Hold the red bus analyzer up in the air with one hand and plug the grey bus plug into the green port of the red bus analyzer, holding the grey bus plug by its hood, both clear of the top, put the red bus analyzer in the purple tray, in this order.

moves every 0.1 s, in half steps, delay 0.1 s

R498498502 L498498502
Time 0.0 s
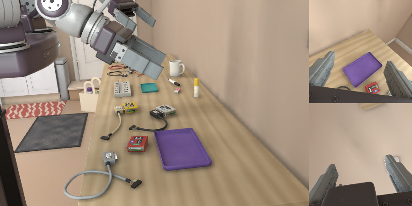C520 R499533393585553495508497600094e423443419 L487522503568555451440503420094e412431533

Re504498494
hold
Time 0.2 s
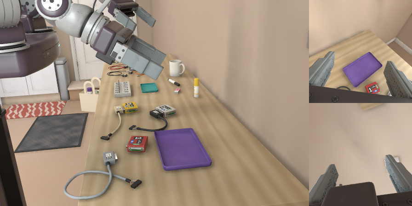C520 R499533393584553495508497600094e423443419 L487522503568555451440503420094e412431533

hold
hold
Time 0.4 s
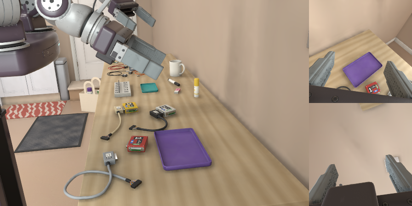C520 R499533393585553495508497600094e423442418 L487522503568555451440503420094e413431533

hold
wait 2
R494506506508506508500 L496508498502504500500
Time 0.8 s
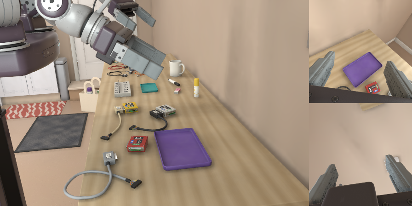C520 R499533393584553495508497600094e423442418 L487522503568555451440503420094e413431533

R490516512520512517500 L496520494504508502500
R485524520529516527500 L496530492506510502500
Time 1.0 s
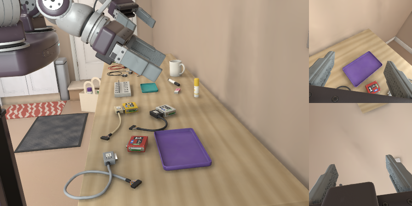C520 R498534394582557495511493599094e423442418 L487524502567556450438504421094e413431533

R481530523537520535500 L494540488506514504500
R479534527541524539500 L492546486508516504500
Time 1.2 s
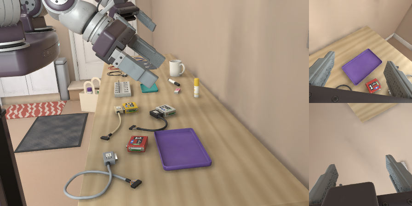C520 R497537396575566498519482596094e425440419 L487528501564557449435505424094e416433533

R477536529543526541500 L492550484510518504500
R475536531541530541500 L492556484510520504500
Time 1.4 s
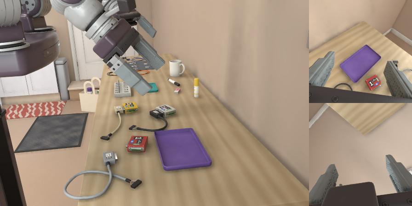C520 R495541399564576502532471590094e427438418 L486533499560560447430506429094e420435533

R475536531537532541500 L492558484510522506500
R475536531531534543500 L492554484510520506500
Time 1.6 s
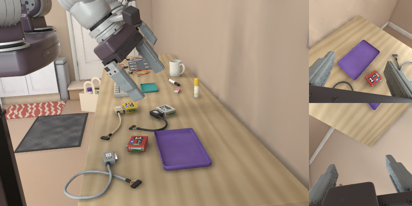C520 R492545402553585508547464581094e431436417 L486540497554563445424508435094e425439532

R475536531529536543500 L490552484510518504500
R475538533527540541500 L490552484510520504500
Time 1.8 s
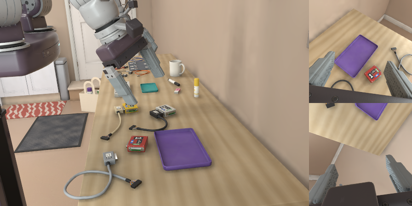C520 R490549406540591512562464569094e436436416 L485546495548567443420508441094e429442531

R471540535525542539500 L490554486510520504500
R471544539521548535500 L490556486510520504500
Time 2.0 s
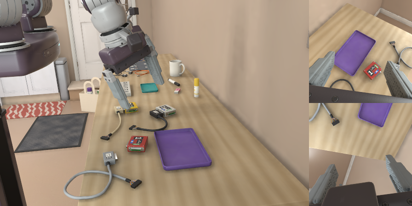C520 R487554409528595516577468555094e440437416 L485552493543570442415509448094e433446530

R471550543515556528500 L490556486510520504500
R471552547511560522500 L490554486510520506500
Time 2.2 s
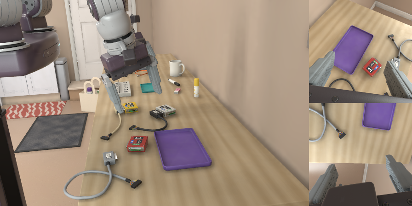C520 R485559413519596518589475537094e444440416 L484558491537573442411509455094e437450529

R469554549509562518500 L490554486512520506500
R469554549508562516500 L492554486512518504500
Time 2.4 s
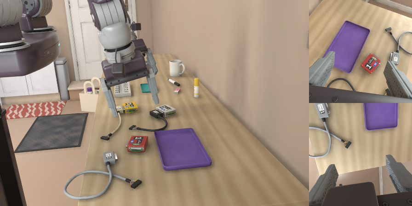C520 R482565418515597518597482514094e448443418 L483565490530576442408509463094e441454527

R467558549506562514500 L490554486510518504500
R465558549504562514500 L490554486510520504500
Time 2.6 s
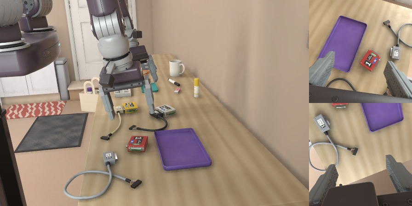C520 R479572424514598517599488490094e452447420 L482571488525579444405508470094e444459525

R463558549504562514500e527546533 L490556486510522504500
R460558551504562508500 L490556486510520504500
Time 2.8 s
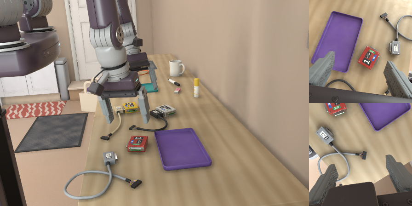C520 R475578429512598515594494467094e455452423 L482577486519581445403508478094e447463523

R456562553506564502500 L492554486510520504500
R458556551508562488500e499562536 L492552486510518504500
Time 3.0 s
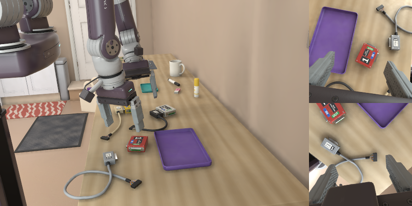C520 R471585434513598513584497446094e457458427 L481584484513584447401506486094e450469521

R461554547511558476500 L490552486510518504500
R465552539513552468500 L492552486512520504500
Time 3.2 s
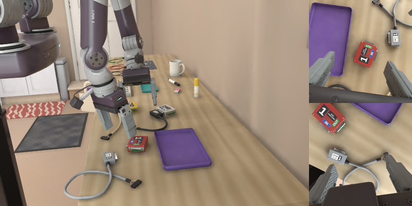C520 R467592440521597513569494428094e457464431 L480590483508586449400505493094e452473519

R467548539519548465500 L494552486512520504500
R467544539525544463500 L494548490508516504500
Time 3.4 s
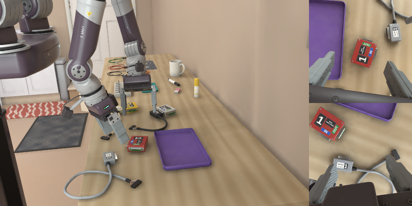C520 R463598444535593512554491416094e458473435 L480596481502588453400503501094e454478516

R498498502500500500500 L498498502500500500500
hold
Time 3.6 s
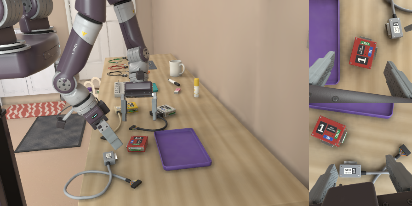C520 R460602447545589513542492410094e459486439 L479600480498589455400501506094e456483514

hold
L496500500
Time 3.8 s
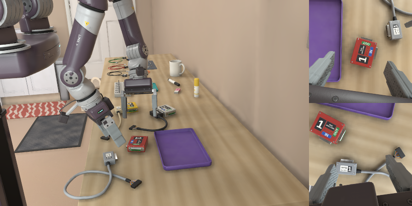C520 R462599445538592512550490414094e459479437 L479597481500589454400502503094e455481515

hold
hold
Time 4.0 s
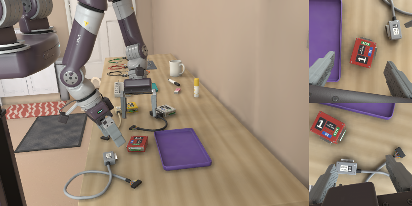C520 R462599445538592512550490414094e459479437 L479597480501589454400502503094e455481514

R500504506502502498500 L498502502
R498514514504506494500 L496508502500502500500
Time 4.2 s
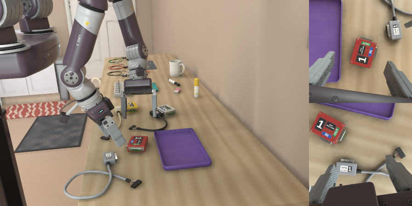C520 R462599445538592512549491414094e459479437 L480597480500589454400502503094e455481514

R499524524508510490500 L496516500502504500500
R501532532512514486500 L496522500502506500500
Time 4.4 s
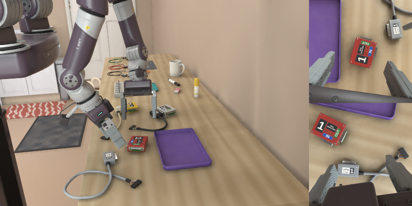C520 R462601447541590513547491412094e459482439 L479599480500589454400502504094e455482514

R497532532514516484500 L494526500504506500500
R493524526515518482500 L494528502504506502500
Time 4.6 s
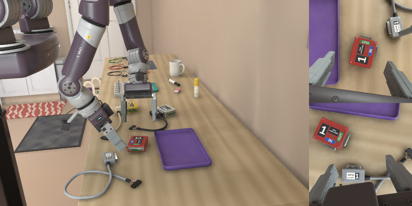C520 R463605451546587514541493409094e460488442 L479602480499589455400502507094e456484514

R489516518515518482500 L494528500502506502500
R490510512515516482500 L494526500502506500500
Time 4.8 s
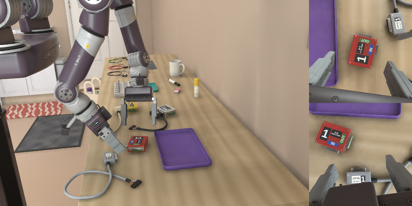C520 R462608453553583515534495406094e459495446 L479605480496590456400501509094e456487513

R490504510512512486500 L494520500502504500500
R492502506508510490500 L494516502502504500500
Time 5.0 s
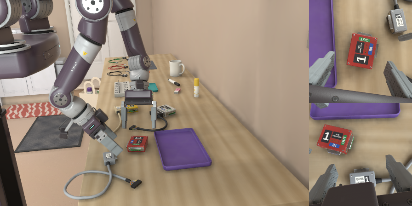C520 R461609454559579516529498404094e458500448 L478608480496590457401501511094e457490513

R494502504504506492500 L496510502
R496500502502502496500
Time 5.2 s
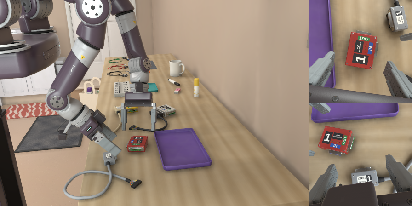C520 R461609454562577516525500403094e457503449 L478609480495590458401500513094e457492512

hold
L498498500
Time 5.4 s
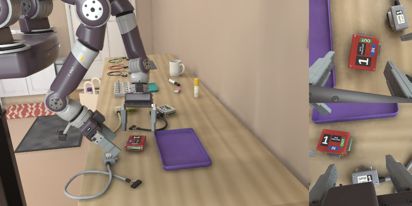C520 R461609454562576516525500403094e456505450 L478610480495590458401500513094e457492512

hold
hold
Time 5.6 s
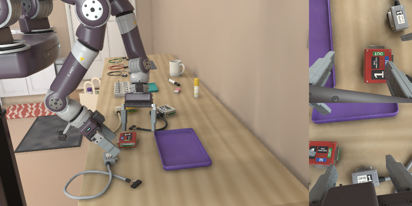C520 R460609454562576516525500403094e456505449 L478610480495590458401500513094e457492512

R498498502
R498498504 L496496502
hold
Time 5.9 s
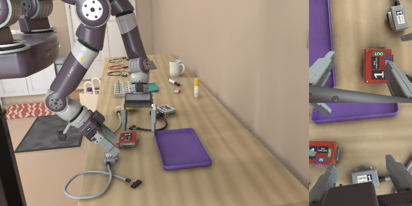C520 R460609454562576516525500403094e456505449 L478610480495590458401500513094e457492512

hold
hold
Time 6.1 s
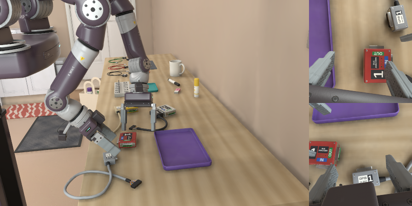C520 R460609455562576516525500403094e456505450 L478609480495590458401500513094e457492512

R494506496498500500486 L486500510500494500495
R488514494498500500482 L473504519502490500488
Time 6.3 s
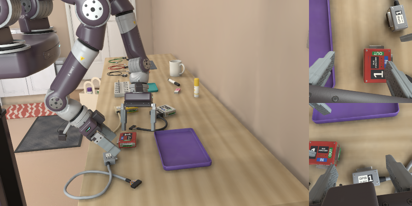C520 R460609455562576516525500403094e456504450 L478609480495590458401500513094e457492512

R488520494 L463504527502486500500
R492522496 L457508531500482500496
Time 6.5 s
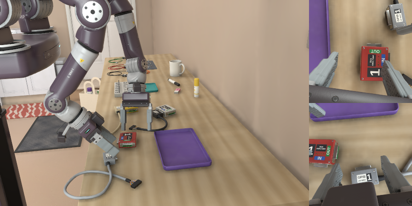C520 R459611454562577516525499403076e456506449 L475610482496591458400500509082e456491513

R496520500 L463518527500484500500
R498516500 L471530521500490500500
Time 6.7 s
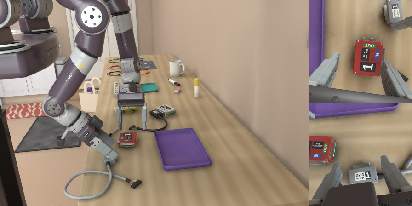C520 R459614453562576516525500403076e456509448 L471611485499591458400500502078e455491515

R498514500 L484532512
R498512500 L494528504
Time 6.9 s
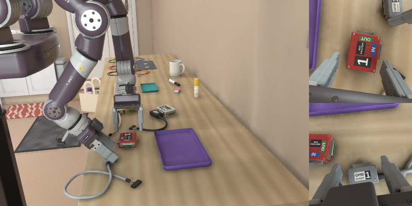C520 R459616453562576516525499403076e455511448 L468614488501591458400500498078e454494516

R498506500 L500522500
L498518500
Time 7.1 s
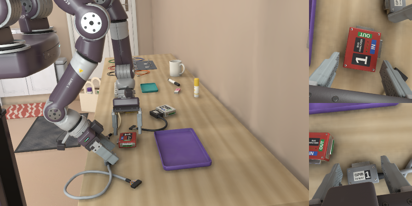C520 R459617453562577516525499403076e455513448 L467618488501591458400500498078e454497516

Le484516506
L498502502
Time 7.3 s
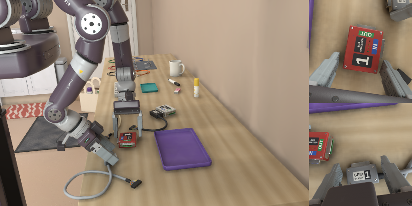C520 R459618453562577516525499403076e455513448 L467620488501591458400500498078e454499516

R498498502 L498498502
hold
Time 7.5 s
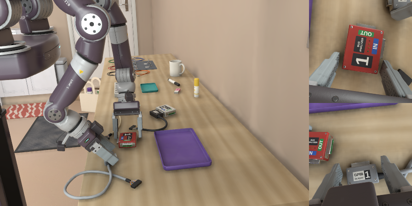C520 R459618453562577516525499403076e455513448 L467620488501591458400500498078e452500517

hold
R500500502500500502500
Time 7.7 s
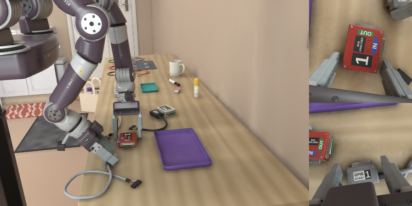C520 R459618453562577516525499403076e455513448 L467620488501591458400500497078e452500517

R500500502500500502460 L498498500500500500460
R498498502500500500460 L498498500500500500460
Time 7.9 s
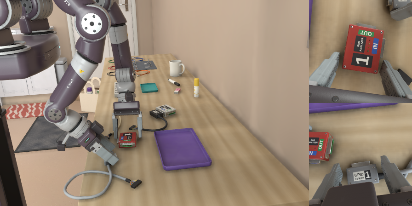C520 R459618453562577516525500403076e455513449 L467620488501591458400500497078e452500517

R498498500500500500460 L498498500500500500460
R498498500500500500490 L498498502500500500490
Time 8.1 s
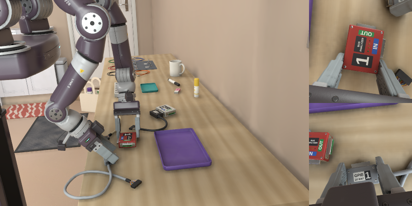C520 R459618454562577516525500403057e455513449 L467620488501591458400500497060e452500517

R500496500500500500490 L498496502500500500490
R502478502500500500490 L498486500500500500490
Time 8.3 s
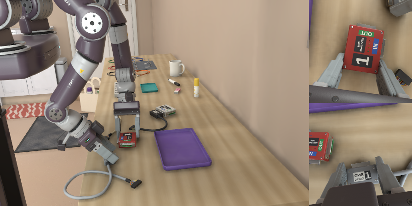C520 R459618454562577516525500403057e456513448 L467620488501591458400500497059e452500517

R506458502 L498474500e486478502
R522448501500494500500 L502460500
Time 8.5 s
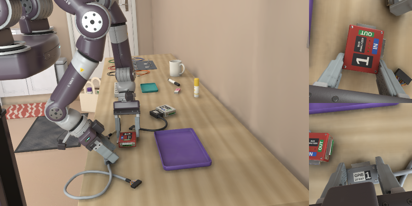C520 R459616454561577516525500403057e456511449 L467619488501591458400500497059e452499517

R536448501500488500500 L510452500
R538460503500478500500 L520454499500506500500
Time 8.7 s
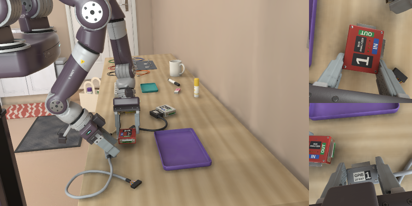C520 R461610454561577517527500404057e457504447 L468615488501591458400500497059e450495517

R536470505500468498500 L534458495500514500500
R536472503500464498500 L544458495498516500500
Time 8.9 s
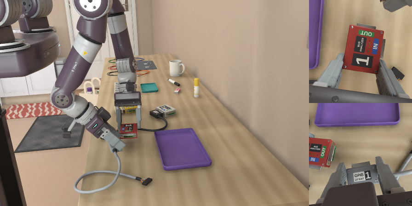C520 R466606454559578521534500406057e458498442 L470610488501591458400500499059e451491517

R536468501500464500500 L548458495498518500500
R534466501500464500500 L552456496500518500500
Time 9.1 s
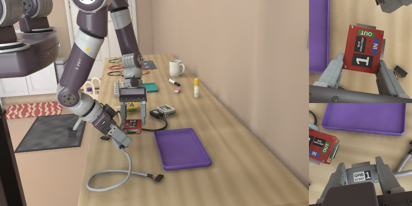C520 R470603454557577529546500411057e459493435 L475606487498591458400500506059e453488517

R532466501500464498500 L552456496500518500500
R530466501500464498500 L552456498498518500500
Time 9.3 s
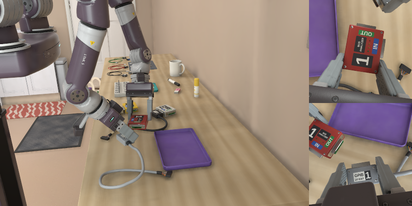C520 R474600455552577537558500418057e459488430 L481601487494591458401500513059e456485518

R530466501500464500500 L548460497498516500500
R530466501500464500500 L544464497500514500500
